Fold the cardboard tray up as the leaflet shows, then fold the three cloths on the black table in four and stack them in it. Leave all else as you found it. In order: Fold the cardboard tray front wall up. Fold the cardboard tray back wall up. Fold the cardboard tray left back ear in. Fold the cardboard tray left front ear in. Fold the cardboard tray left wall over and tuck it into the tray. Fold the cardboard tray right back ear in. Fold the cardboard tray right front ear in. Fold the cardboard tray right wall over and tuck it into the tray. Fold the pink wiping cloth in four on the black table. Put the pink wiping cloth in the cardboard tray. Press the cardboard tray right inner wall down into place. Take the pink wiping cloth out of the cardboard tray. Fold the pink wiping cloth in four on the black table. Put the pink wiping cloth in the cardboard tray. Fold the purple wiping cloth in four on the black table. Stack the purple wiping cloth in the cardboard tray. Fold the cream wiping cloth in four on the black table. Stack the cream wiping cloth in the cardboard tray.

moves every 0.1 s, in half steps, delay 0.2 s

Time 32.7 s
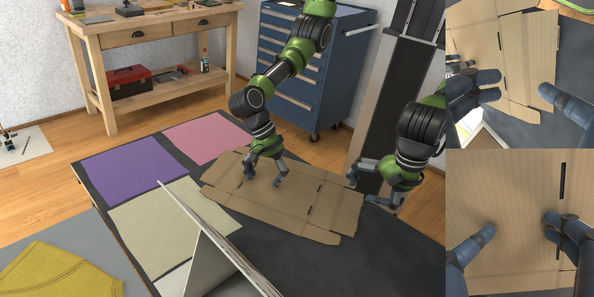C535 R527650427499600500413499550059t500462645i512537646m488538646e563568500 L583636400455582535564558449039t500529629i512473630m488473630e658573447

L530502519499460498500
L520502514500472500500
hold
hold
hold
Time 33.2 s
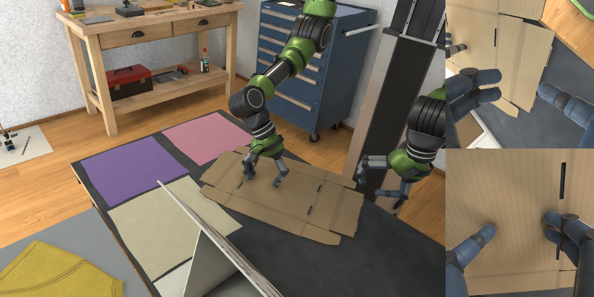C535 R527650427499600500413499550059t500462645i512537646m488538646e563568499 L589637403447582522576557469039t500529629i512473630m488473630e667570456

L500500500
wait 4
R503510503 L507502513501484497500
R505510502 L511504526501470497500
R507510502 L513506542501460497500
R511508500 L512506551499458498500
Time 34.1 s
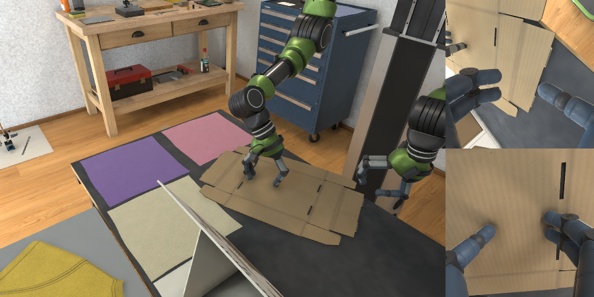C535 R527650427499600500413499550059t500462645i512537646m488538646e563568500 L590637403447582521577557471039t500529629i512473630m488473630e667569456

R515508499 L507506557499458498500
R516508497 L503506561500460500500
R518508496 L498506565502460499500
R520508495 L496508567502460499500
R524508496 L494508568501460497500
